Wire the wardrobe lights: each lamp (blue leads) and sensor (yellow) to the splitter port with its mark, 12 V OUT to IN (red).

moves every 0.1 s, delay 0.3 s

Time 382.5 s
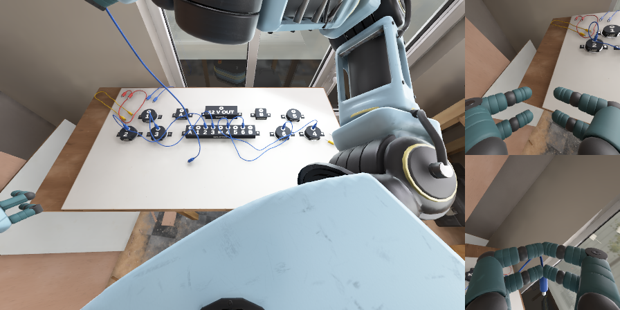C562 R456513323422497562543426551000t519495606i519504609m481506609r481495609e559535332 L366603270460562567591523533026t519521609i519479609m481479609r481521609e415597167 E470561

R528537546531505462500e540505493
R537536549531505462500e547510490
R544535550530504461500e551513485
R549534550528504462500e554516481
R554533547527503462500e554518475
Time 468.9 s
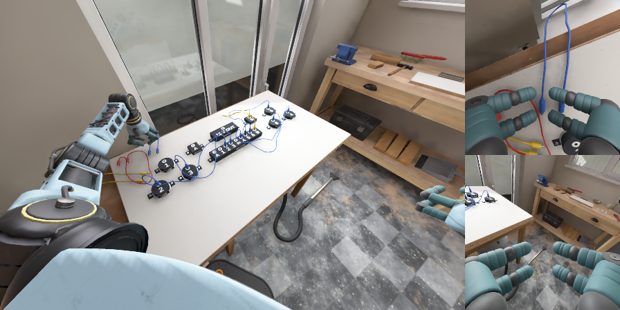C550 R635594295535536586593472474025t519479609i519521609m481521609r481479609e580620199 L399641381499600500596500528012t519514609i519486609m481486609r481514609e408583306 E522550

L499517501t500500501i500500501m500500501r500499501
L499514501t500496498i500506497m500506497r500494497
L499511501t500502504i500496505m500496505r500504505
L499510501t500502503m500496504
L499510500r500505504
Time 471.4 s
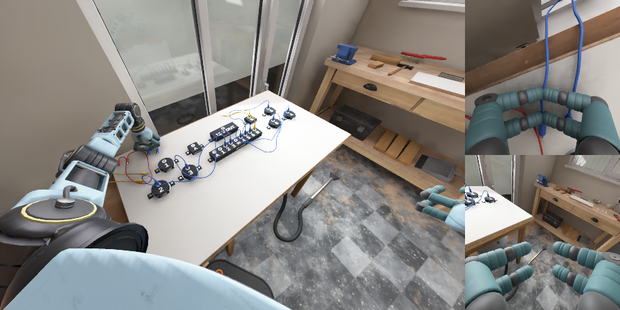C550 R635594295535536586593472474025t519479609i519521609m481521609r481479609e580620199 L399648381499600500596500528000t519506608i519494608m481493607r481506606e411585306 E522550

L499478501
L499485501
hold
hold
L500501500
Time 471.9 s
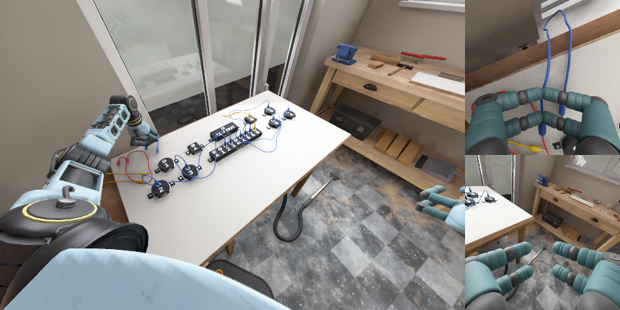C550 R635594295535536586593472474025t519479609i519521609m481521609r481479609e580620199 L398640381499600500596501528000t519506608i519494608m481493607r481506607e408583305 E522550

hold
hold
L499501501
hold
hold
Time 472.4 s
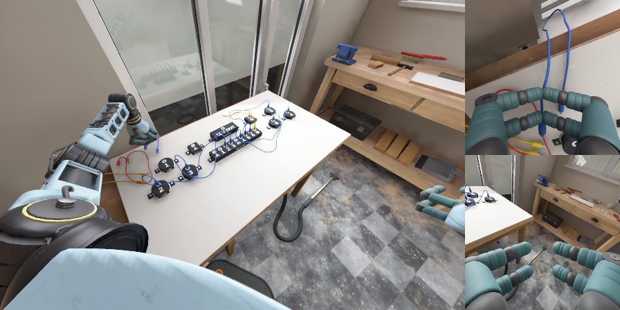C550 R635594295535536586593472474025t519479609i519521609m481521609r481479609e580620199 L399639381499600500596501528000t519506608i519494608m481493607r481506607e408583305 E522550

hold
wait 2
L501498501501509501500
L503494500503519504500
L506490499504531507500
L508488498505539509500t500492494i500511491m500508494r500492494
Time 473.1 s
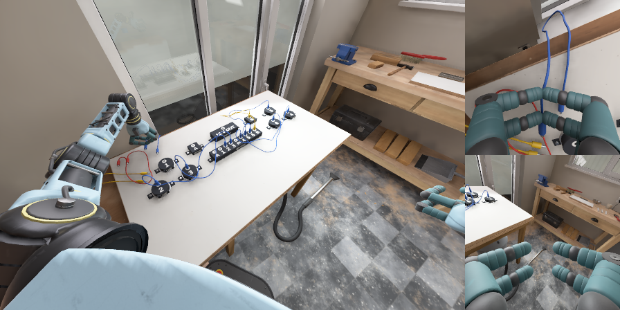C550 R635594295535536586593472474025t519479609i519521609m481521609r481479609e580620199 L399639381499600500596500528000t519506608i519494608m481493607r481506607e408583305 E522550

L509487498504544511500t500491493i500513489m500510492r500490492
L509487497503546512500t500490492i500515487m500512490r500488490e480486485
L509488495502546514500t500489491i500517485m500513488r500487488
L509489494501546515500t500488489i500518483m500515486r500485486
L508489493499545516500t500487489i500518482m500516485r500485485
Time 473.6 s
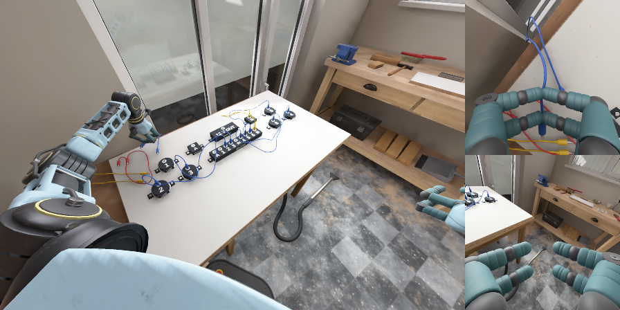C550 R636594295535536586593472474025t519479609i519521609m481521609r481479609e580620199 L402633381487599511594516469000t519505608i519494608m481493607r481506607e400581299 E522550

L507489493498544517500
L505489493496543518500
L505490493495543519500
L503490492494542521500
L502491492494541522500
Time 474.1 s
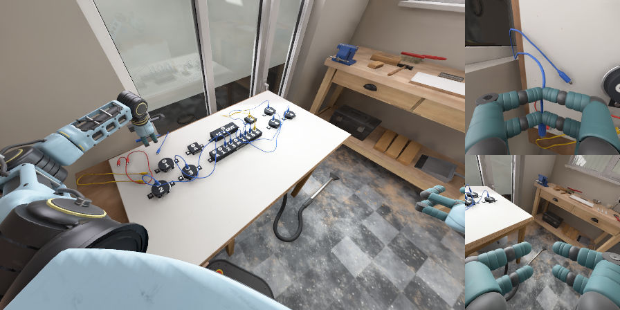C550 R636594295535536586593472474025t519479609i519521609m481521609r481479609e580620199 L405628378475594523551533421000t519505608i519495608m481494607r481506607e394574294 E522550

L501491491492541523500
L501492491491540524500
L502496489490539525500
L504498488489538526500
L504500487488537527500
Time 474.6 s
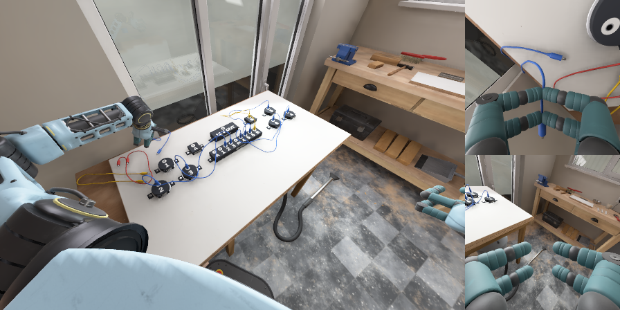C550 R635594295535536586593472474025t519479609i519521609m481521609r481479609e580620199 L407623374462585536473527408000t519505608i519494608m481494607r481506607e389561290 E522550

L504500488487535528500
L504500488486534529500
L504499489485533530500
L503498489484532531500
L503498489484531532500
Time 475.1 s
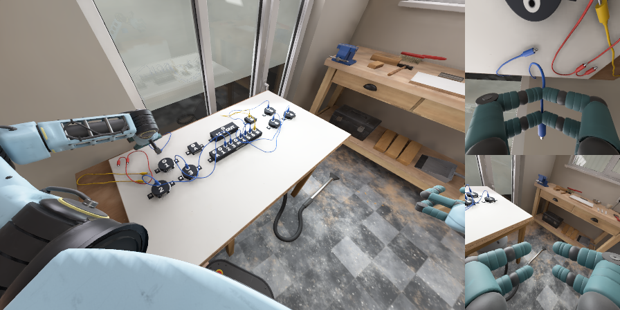C550 R635594295535536586593472474025t519479609i519521609m481521609r481479609e580620199 L408622369452575545426494433000t519505608i519495608m481494607r481506607e389555289 E522550

L503497490483530533500
L503496491482529534500
L504495492481527535500
L505494493481525535500
L506493493480524536500
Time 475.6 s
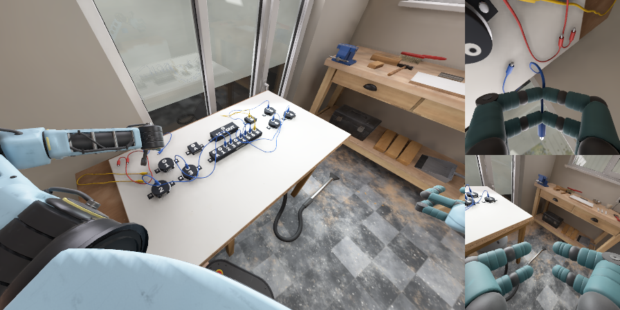C550 R635594295535536586593472474025t519479609i519521609m481521609r481479609e580620199 L410620364442560555423438487000t519505608i519495608m481494607r481506607e389555289 E522550

L506492494480522536500
L507492494479521537500
L508492494479519538500
L510493495478518539500
L511493495477516539500
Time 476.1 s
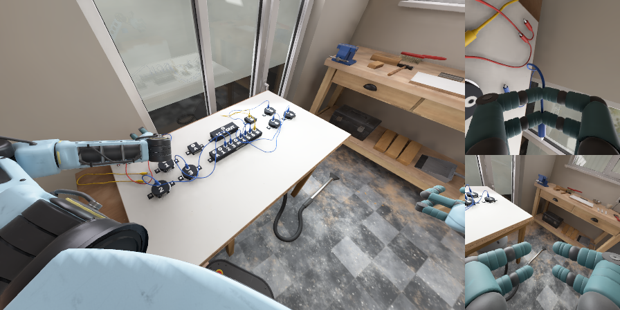C550 R635594295535536586593472474025t519479609i519521609m481521609r481479609e580620199 L413616361436546561465411529000t519505608i519495608m481494607r481506607e389561289 E522550

L512493495477515539500
L513493496477513539500
L514493496476511540500
L515494496476510541500i500518482
L516496497476508541500e512536496
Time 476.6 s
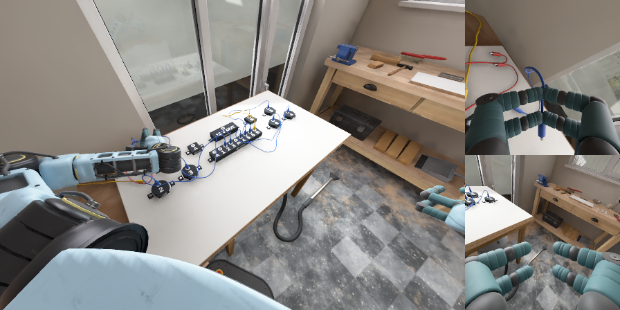C550 R635594295535536586593472474025t519479609i519521609m481521609r481479609e580620199 L418612358430526567534430563000t519505608i519495608m481494607r481506607e391574290 E522550

L515501498476507539500e514543489
L507519501481504532500e514541487
L498538506486502523500e514530491
L493544509493501513500e511521494
L492538509
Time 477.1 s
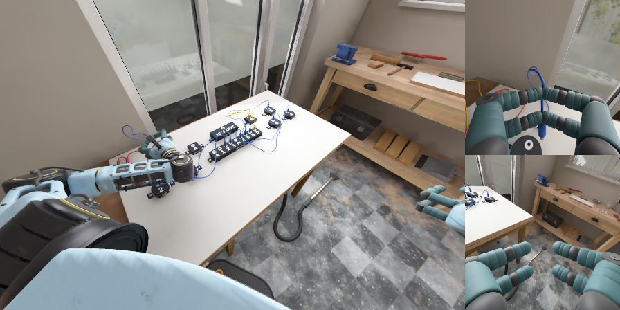C550 R635594295535536586593472474025t519479609i519521609m481521609r481479609e580620199 L425611357428509569568488573000t519505608i519495608m481494607r481506607e397589288 E522550

L495524506r500484485
L497512503
hold
Lt500489491i500516486m500513489r500487489
Lt500492494i500512491m500509493r500491493
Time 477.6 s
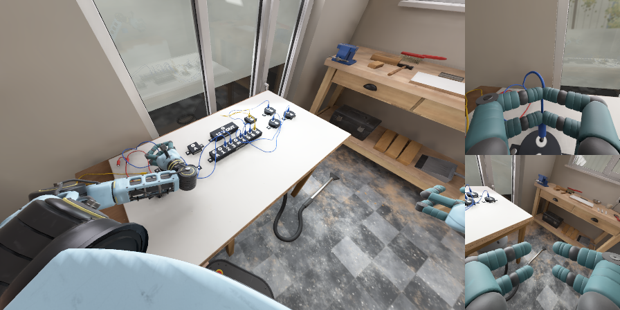C550 R635594295535536586593472474025t519479609i519521609m481521609r481479609e580620199 L423624360427504569569500573000t519505608i519495608m481494607r481506607e400595286 E522550

Lt500494495i500509493m500506495r500494495
hold
Li500510493m500507495
Lt500493495
hold
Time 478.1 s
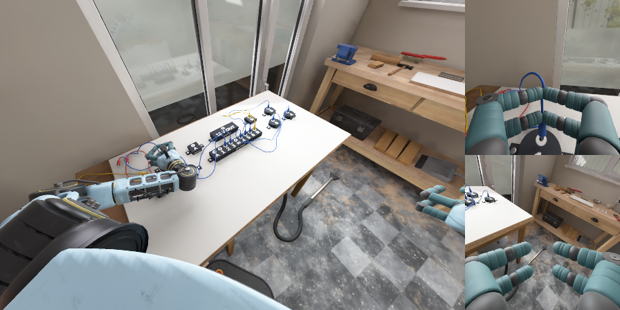C550 R635594295535536586593472474025t519479609i519521609m481521609r481479609e580620199 L422624359428505569569500572000t519505609i519494609m481494607r481506607e400595286 E522550

hold
L497504502
L496507503r500493495
L495509503
L496508503
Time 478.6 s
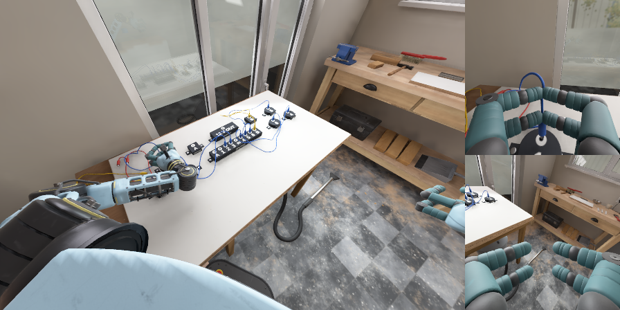C550 R635594295535536586593472474025t519479609i519521609m481521609r481479609e580620199 L422625360428505569569500572000t519505609i519494609m481494607r481506607e400595286 E522550

L497507503
L498506502
L498506502
L498506502
L499505500i500511491m500508494r500492494
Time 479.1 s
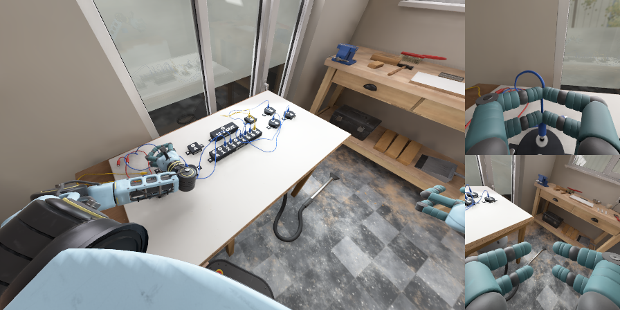C550 R635594295535536586593472474025t519479609i519521609m481521609r481479609e580620199 L421628361428505569569500572000t519505609i519494609m481493607r481506607e401596286 E522550

L501503499t500491493i500513489m500510492r500490492
L503503497t500490492i500515487m500512490r500488490
L503503497t500489490i500516485m500513488r500487488
L503503497t500488489i500518483m500515486r500485486
L503504497t500487488i500519481m500517484r500484484
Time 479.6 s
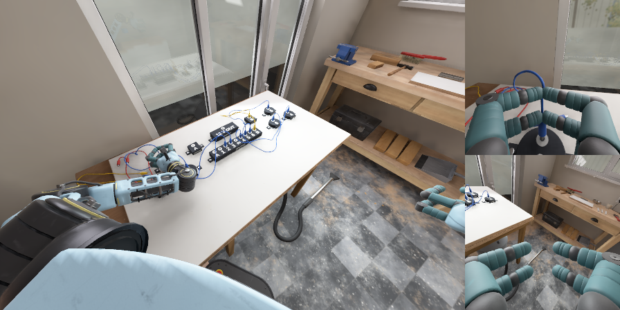C550 R635594295535536586593472474025t519479609i519521609m481521609r481479609e580620199 L421628361428505569569500573000t519505609i519494609m481493608r481506607e401596286 E522550

hold
hold
hold
hold
L502503499
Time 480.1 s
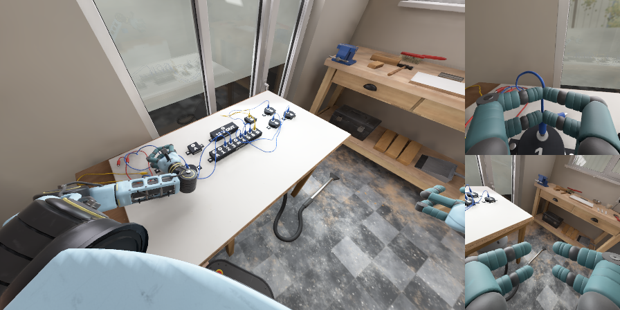C550 R635594295535536586593472474025t519479609i519521609m481521609r481479609e580620199 L422628360428504569569500573000t519505609i519495609m481494608r481506608e401597286 E522550

L503504498r500483483
L502505498
L501508499
L501510499
L501512500
L501514500
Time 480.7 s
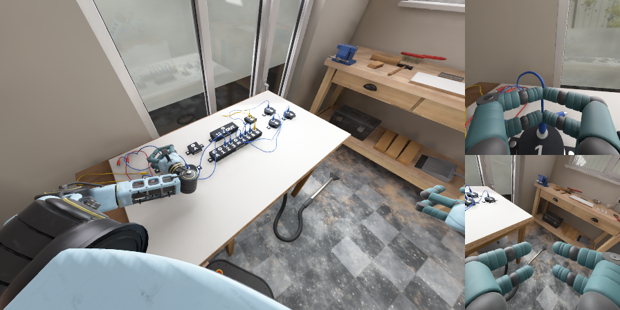C550 R635594295535536586593472474025t519479609i519521609m481521609r481479609e580620199 L422629359427504569569499573000t519505609i519495609m481494608r481506608e401597286 E522550

L500513500
L500513500m500517483
hold
hold
L499506501
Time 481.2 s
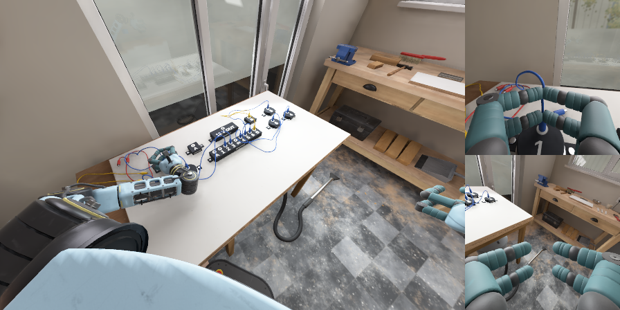C550 R635594296535536586593473474025t519479609i519521609m481521609r481479609e580620200 L422630360428504569569499573000t519505609i519495609m481494608r481507609e402598286 E522550

L499502501i500519482
L499501501t500492491i500513487m500512488r500488487
Lt500502497i500501496m500501496r500499496
L500501500t500509500i500491500m500493500r500507500
L500501500t500510501i500489501m500491501r500509501
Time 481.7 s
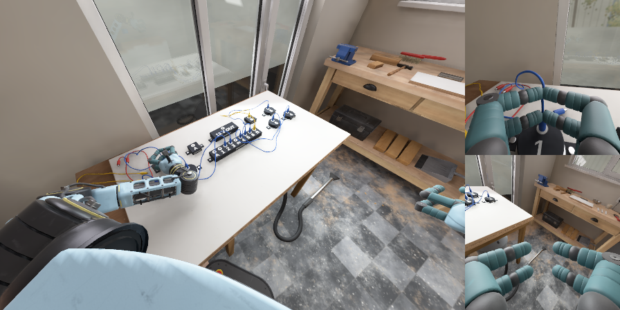C550 R635594296535536586593472474025t519479609i519521609m481521609r481479609e580620199 L423630359428505569569500572000t519505609i519495609m481493608r481507609e402598286 E522550

Lt500508502m500491502r500510502
Lt500503501i500495501m500495501r500505501
Li500499500r500501500
Lt500502500i500497500m500497500r500502500
L502500499
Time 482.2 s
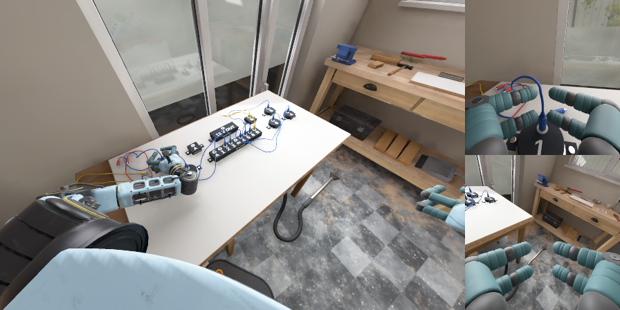C550 R635594295535536586593472474025t519479609i519521609m481521609r481479609e580620199 L423630359428505569569500572015t519516609i519485609m481485609r481516609e402598285 E522550

L506500495t500505500i500495500m500495500r500505500
L511498489
L516497485r500504500
L518495482
L518494483r500502500
L512495489
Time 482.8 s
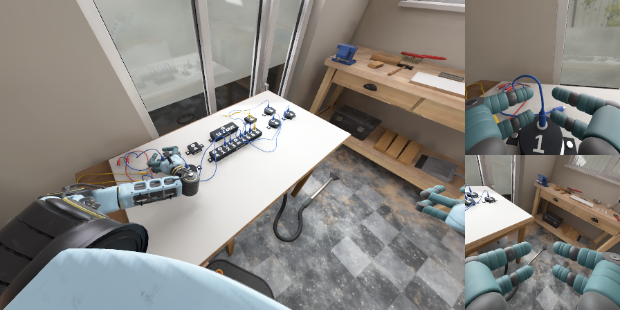C550 R635594295535536586593472474025t519479609i519521609m481521609r481479609e580620199 L425630357428505569569500572023t519520609i519480609m481480609r481519609e402598285 E522550

hold
hold
hold
L499497500496500496500e497499497
L499492501491500491500r500499500
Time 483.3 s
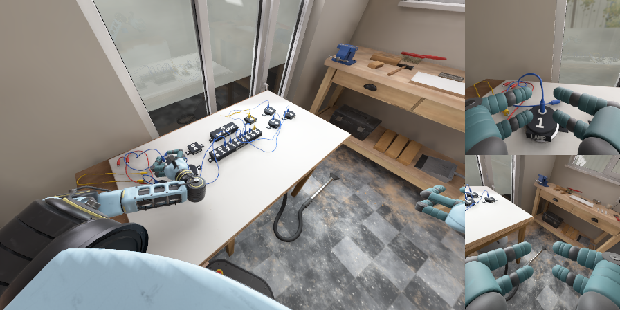C550 R635594295535536586593472474025t519479609i519521609m481521609r481479609e580620199 L431627350428505569569500572025t519521609i519479609m481479609r481522609e404601285 E522550

L500485502486500485500
L500481504482500481500
L502478507480500479500
L502478509479500479500e489474513
L501479508479500478500e487466515
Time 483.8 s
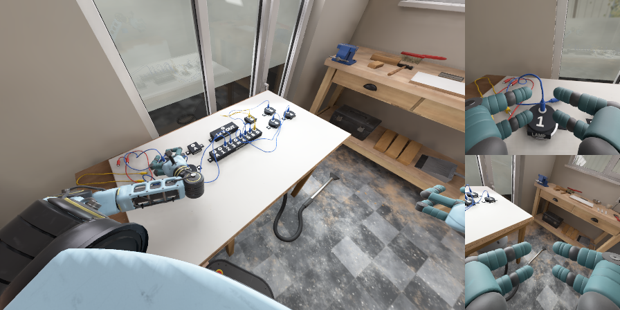C550 R635594295535536586593472474025t519479609i519521609m481521609r481479609e580620199 L431624351429522567569500572025t519521609i519479609m481479609r481522609e400597285 E522550

L497482507480499477500e484458514
L492490506486494474500e481452508
L487497506494486472500e480443504
L485502503503476470500e483439500
L487503500509468470500e488425501
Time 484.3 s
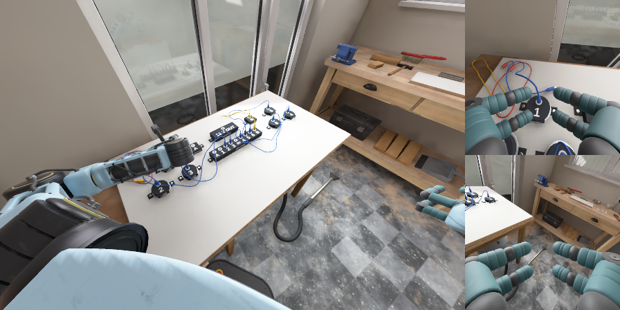C550 R635594295535536586593472474025t519479609i519521609m481521609r481479609e580620199 L432616353444563554568499573025t519521609i519479609m481479609r481521609e394581289 E522550

L490504497511464471500
L490504497511461472500
L491505498510460472500
L491505499510459473500t500495500i500505500m500505500r500495500
L493505500509458475500
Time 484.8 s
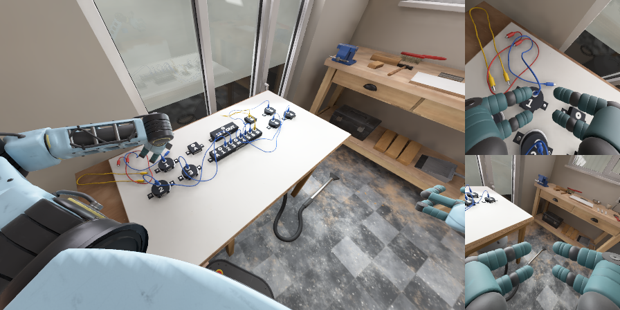C550 R635594295535536586593472474025t519479609i519521609m481521609r481479609e581620199 L427616353457581541527468591025t519521609i519479609m481479609r481521609e389551290 E522550

L494505501507458476500r500495500
L497505502506457477500t500497498i500505497m500505497r500495497
L498504503505457479500t500499500i500501500m500501500r500499500
L499504504504456480500
L499504505503456481500
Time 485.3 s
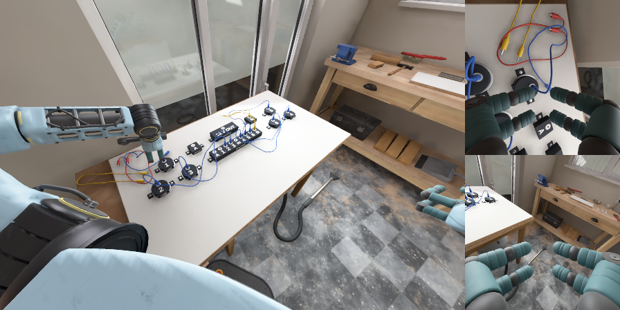C550 R635594295535536586593472474025t519479609i519521609m481521609r481479609e581620199 L425619352468590531461458582017t519516609i519483609m481483609r481517609e389544288 E522550

L500503505502455482500
L501503505501455483500
L501502507500454485500
L501501508499454486500
L501501510497453487500
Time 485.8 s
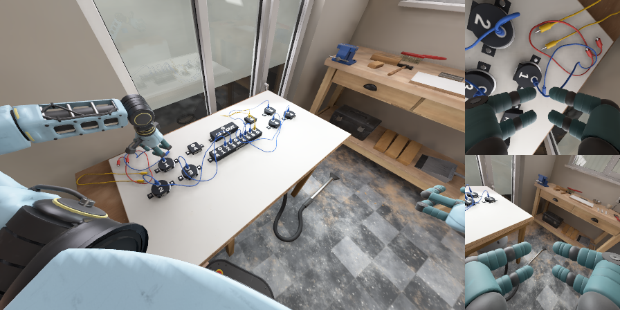C550 R635594295535536586593472474025t519479609i519521609m481521609r481479609e581620199 L425620354480596519409475532014t519515609i519485609m481484609r481516609e388547287 E522550

L501500511496453488500
L501500512496453489500
L500500512496452491500
L499500514497451494500
L498501515498450497500
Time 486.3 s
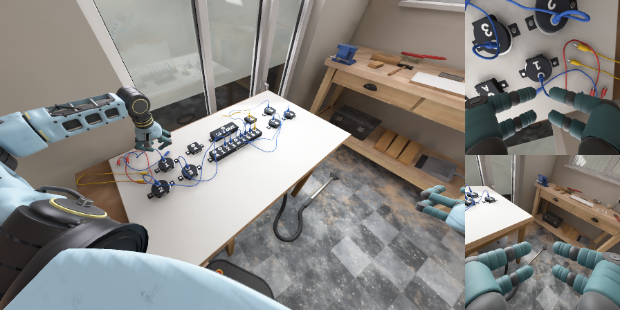C550 R635594295535536586593472474025t519479609i519521609m481521609r481479609e581620199 L426620357494600505411497455014t519515609i519485609m481484609r481516609e389559290 E522550

L497502516499449499500
L496502517500449500500
L494501517501449501500
L493501517501449501500
L492501517500449501500
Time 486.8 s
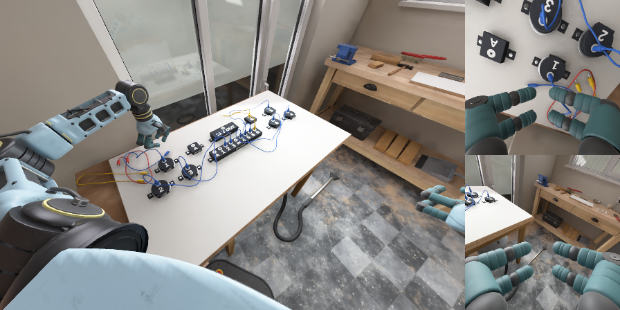C550 R635594295535536586593472474025t519479609i519521609m481521609r481479609e581620199 L426620362500600500460500408014t519515609i519485609m481484609r481516609e392568294 E522550

L491502517500449500500
L489502517501449500500
L488501516501449501500
L487501515501449501500
L486501514500449501500
